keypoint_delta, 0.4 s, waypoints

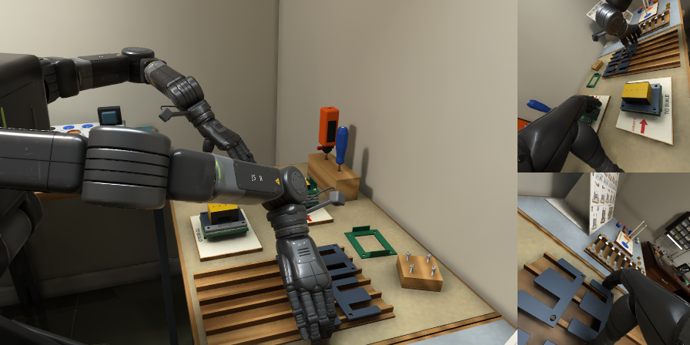R 93 508 515, 2 100 -7, 31 -8 -95, 96, tips 15 -23 117, 21 92 125, 4 93 126, -13 117 116, -28 111 97. L -86 424 904, 6 100 -3, -86 7 50, 96, tips 16 20 119, 21 -113 120, 4 -98 126, -13 -114 118, -28 -111 98. Base. Camera 529, 0 42 91, 100 0 0

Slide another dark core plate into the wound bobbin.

R498499501504500491499500506t500500501i500486500m500488499r500500500l500502498 L499499500500500501500500501t499500500i500500500m500500500r500500500l500499500 B500500500
